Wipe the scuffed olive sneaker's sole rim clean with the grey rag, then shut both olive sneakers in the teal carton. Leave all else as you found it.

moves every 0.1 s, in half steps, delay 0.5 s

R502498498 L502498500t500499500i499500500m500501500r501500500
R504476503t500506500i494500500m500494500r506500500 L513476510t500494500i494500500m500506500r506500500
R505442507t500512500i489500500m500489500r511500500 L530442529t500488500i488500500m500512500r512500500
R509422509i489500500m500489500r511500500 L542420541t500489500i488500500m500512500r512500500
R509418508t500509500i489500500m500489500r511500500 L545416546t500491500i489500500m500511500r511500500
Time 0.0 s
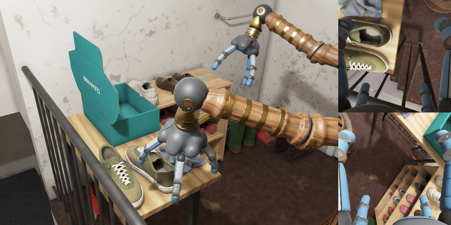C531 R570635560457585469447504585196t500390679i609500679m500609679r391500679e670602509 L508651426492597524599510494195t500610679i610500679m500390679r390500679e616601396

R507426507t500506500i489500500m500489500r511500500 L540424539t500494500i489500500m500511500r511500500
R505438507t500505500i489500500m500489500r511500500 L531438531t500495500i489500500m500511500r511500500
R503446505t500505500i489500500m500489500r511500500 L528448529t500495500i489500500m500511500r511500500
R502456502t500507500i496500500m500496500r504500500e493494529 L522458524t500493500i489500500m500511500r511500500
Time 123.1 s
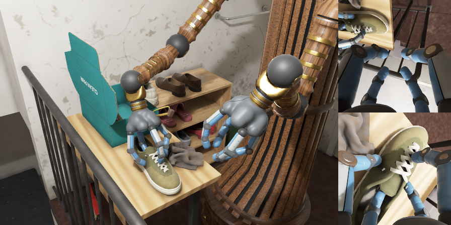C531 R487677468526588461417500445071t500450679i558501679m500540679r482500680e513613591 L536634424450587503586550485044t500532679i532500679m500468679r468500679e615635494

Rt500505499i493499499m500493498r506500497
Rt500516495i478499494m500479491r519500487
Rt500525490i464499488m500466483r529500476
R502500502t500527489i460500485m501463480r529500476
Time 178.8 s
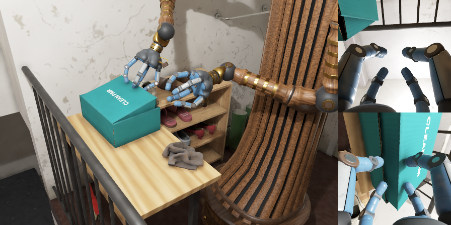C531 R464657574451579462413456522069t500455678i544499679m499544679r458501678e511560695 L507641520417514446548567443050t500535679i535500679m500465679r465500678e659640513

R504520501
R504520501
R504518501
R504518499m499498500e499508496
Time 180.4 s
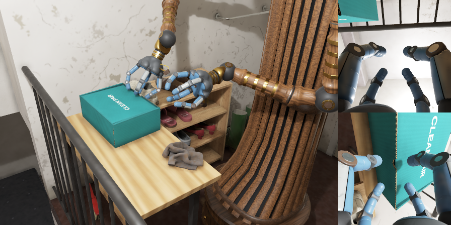C531 R466662576451579462413457522087t500446678i553500679m500552679r447500679e514563697 L506641520417514446548567443065t500543679i542500679m500458679r458500679e659640513

R475424516e492414511
R475422516e495414505
R475424516e501414508
R477428515e502416502
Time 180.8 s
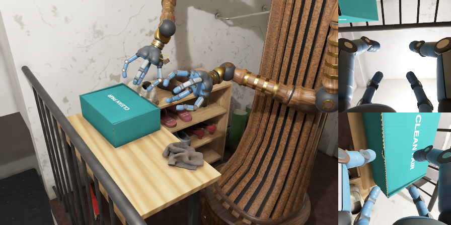C531 R464649578451579462413457522109t500435678i564500678m500564679r436500679e511550699 L506641520417514446548567443088t500554679i554500679m500446679r446500679e659640513

R487454508
hold
hold
hold
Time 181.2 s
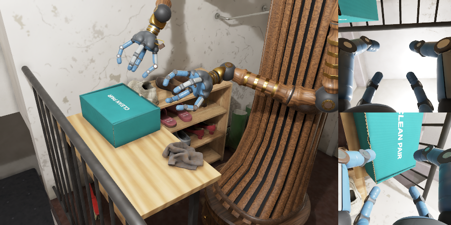C531 R459635582451579462413457522109t500435678i564500678m500564679r436500679e510536701 L506641520417514446548567443089t500554679i554500679m500446679r446500679e659640513

hold
hold
hold
hold
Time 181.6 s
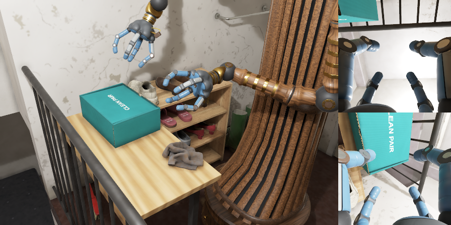C531 R456625584452579462413457522110t500435678i564500678m500564679r436500679e511524701 L507641520417514446548567443089t500554679i554500679m500446679r446500679e659639513

hold
hold
hold
hold
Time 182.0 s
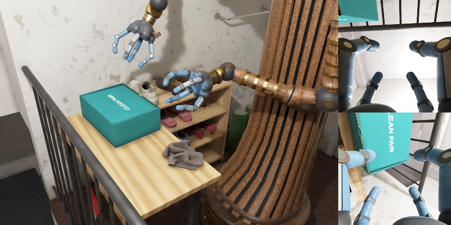C531 R456625584451579462413457522110t500435678i564500678m500564679r436500679e511525701 L506641520417514446548567443089t500554679i554500679m500446679r446500679e659639513

hold
hold
hold
hold
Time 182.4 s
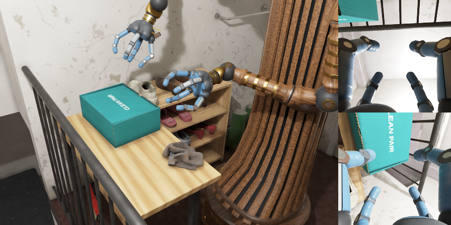C531 R456625584451579462413457522110t500435678i564500678m500564679r436500679e511525701 L506641520417514446548567443089t500554679i554500679m500446679r446500679e659639513

hold
hold
hold
hold
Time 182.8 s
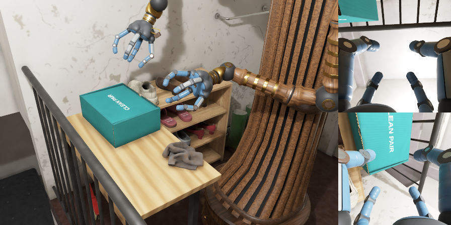C531 R456625584451579462413457522110t500435678i564500678m500564679r436500679e511525701 L506641520417514446548567443089t500554679i554500679m500446679r446500679e659639513

done
